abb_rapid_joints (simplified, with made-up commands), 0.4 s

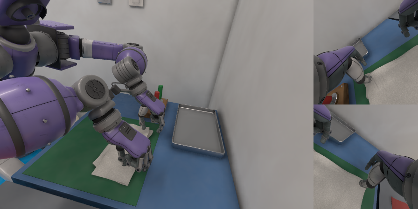R joints 126 46 -91 117 -127 78 -104, 562 -122 45, 0 0 -100, 100 -1 0, 25, tips 15 20 124, 15 75 125, 6 44 74, -10 40 66. L joints 122 34 -87 113 50 -84 79, 562 50 43, 0 0 -100, -100 1 0, 25, tips 15 -19 124, 15 -74 125, 7 -43 74, -10 -40 66. Torso joints 245. Base. Camera 661 -401 397, -17 86 -48, 97 24 9
T_ROB_R: MoveAbsJ [126.3,46.2,-91.3,117.1,-127.3,77.9,-104.1], v10, fine, tool0;
T_ROB_R: g_MoveTo 24.6;
T_ROB_R: Set_thumb [15.1,19.5,124.2];
T_ROB_R: Set_index [15.4,74.6,125.0];
T_ROB_R: Set_middle [6.0,43.5,73.9];
T_ROB_R: Set_ring [-9.9,40.2,65.9];
T_ROB_L: MoveAbsJ [122.1,34.0,-86.7,112.8,50.0,-84.3,79.0], v10, fine, tool0;
T_ROB_L: g_MoveTo 24.9;
T_ROB_L: Set_thumb [15.0,-19.0,124.2];
T_ROB_L: Set_index [14.8,-74.4,125.3];
T_ROB_L: Set_middle [6.5,-43.4,74.1];
T_ROB_L: Set_ring [-9.8,-40.4,65.9];
Set_torso [245.3];
Set_base [0.0,0.0,0.0];

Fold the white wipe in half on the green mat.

T_ROB_R: MoveAbsJ [125.6,46.5,-91.6,116.9,-128.1,77.2,-104.1], v20, fine, tool0;
T_ROB_R: g_MoveTo 24.7;
T_ROB_R: Set_thumb [15.7,19.0,124.3];
T_ROB_R: Set_index [15.3,74.5,125.0];
T_ROB_R: Set_middle [5.7,43.8,73.3];
T_ROB_R: Set_ring [-9.9,40.2,66.0];
T_ROB_L: MoveAbsJ [121.4,33.7,-87.4,113.3,47.5,-84.0,80.2], v20, fine, tool0;
T_ROB_L: g_MoveTo 24.7;
T_ROB_L: Set_thumb [15.1,-19.2,124.2];
T_ROB_L: Set_index [14.8,-74.2,125.3];
T_ROB_L: Set_middle [6.5,-43.3,73.8];
T_ROB_L: Set_ring [-9.8,-40.7,66.5];
Set_base [-0.1,-0.1,0.0];
